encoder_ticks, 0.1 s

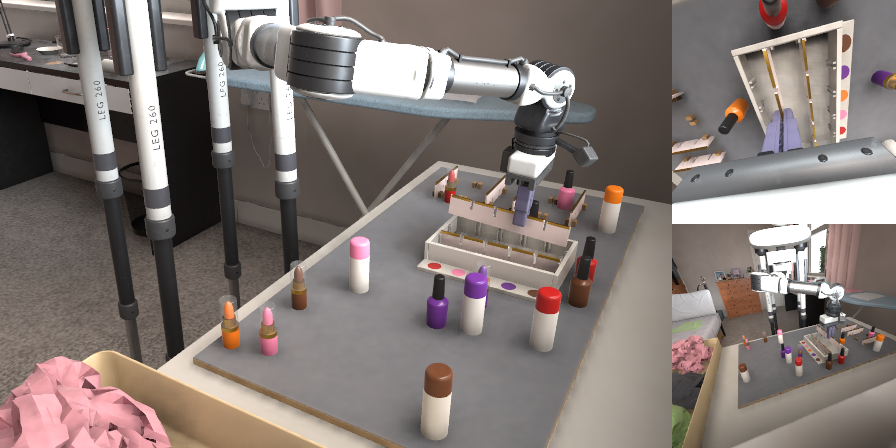R joints 23 95 -99 100 95 -81 -122, 691 223 94, -4 -2 -100, 32 -95 0, 2. Torso joints 634. Base. Camera 1224 -638 540, -69 59 -43, 65 76 0
2314,3125,918,3191,3131,1121,657,2,634,0,0,2048

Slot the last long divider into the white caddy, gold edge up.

2313,3123,917,3190,3130,1121,656,0,634,0,0,2048
